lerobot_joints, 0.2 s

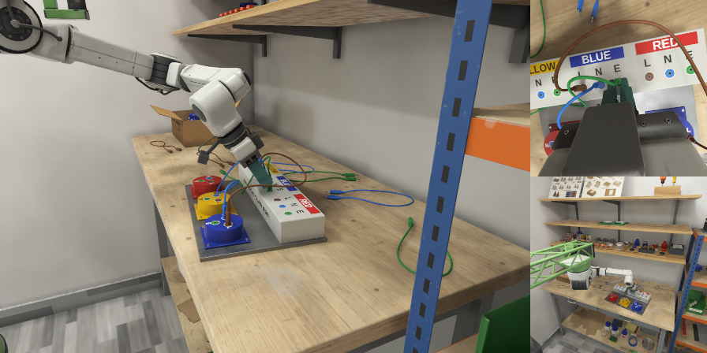R joints -33 73 96 103 -42 -79 -74, 852 -154 91, 53 -1 -85, 0 -100 1, 11. Torso joints 544. Base. Camera 633 -934 387, 26 91 -33, 96 -27 -1
{"j1.pos": -33.5, "j2.pos": 73.1, "j3.pos": 95.5, "j4.pos": 103.3, "j5.pos": -41.7, "j6.pos": -78.5, "j7.pos": -74.3, "grip.pos": 11, "t1.pos": 543.6, "forward.pos": 0.0, "left.pos": 0.0, "turn_left.pos": 0.0}

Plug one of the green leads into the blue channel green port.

{"j1.pos": -33.5, "j2.pos": 72.4, "j3.pos": 96.1, "j4.pos": 102.5, "j5.pos": -41.2, "j6.pos": -77.8, "j7.pos": -74.0, "grip.pos": 0, "t1.pos": 543.3, "forward.pos": 0.1, "left.pos": 0.0, "turn_left.pos": 0.0}
